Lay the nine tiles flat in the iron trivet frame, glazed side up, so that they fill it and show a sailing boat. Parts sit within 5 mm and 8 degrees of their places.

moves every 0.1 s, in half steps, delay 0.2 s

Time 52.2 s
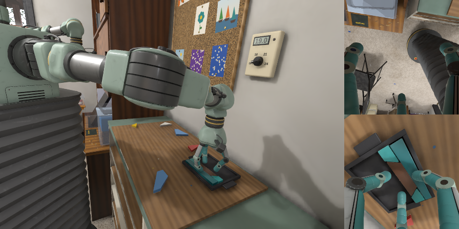C517 R539581371500600500411500546046t500469647i528516647m473516647e495507318 L366520493500600500591500459142t500582647i571459647m429459647e297478496

R497484499i499500500
R491472505i498499500
R482464515500496500500
R464462535500492500500i498499500e506500510
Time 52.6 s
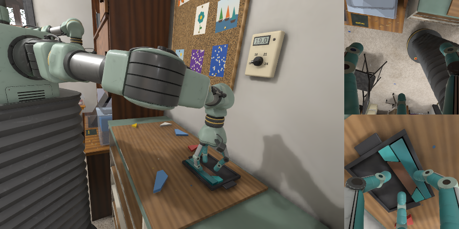C517 R539580371500600500411500546047t500469647i528517646m474515647e495507318 L366520493500600500591500459142t500582647i571459647m429459647e297478496

R443466559500488500500e512500519
R425474583500484500500e519500531
R407482603500480500500e524500546
R395488616500476500500
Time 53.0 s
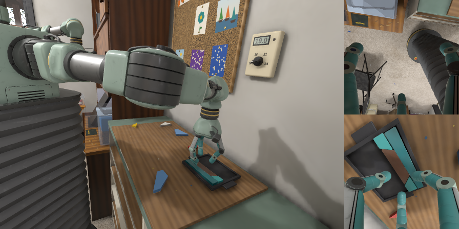C517 R534576377500600500409500542046t500469647i527516646m474515647e495507318 L366520492500600500591500459142t500582647i571459647m429459647e297478496

R388492621500476500500
R385494624500474500500
R385496624500474500500
R385496624500474500500
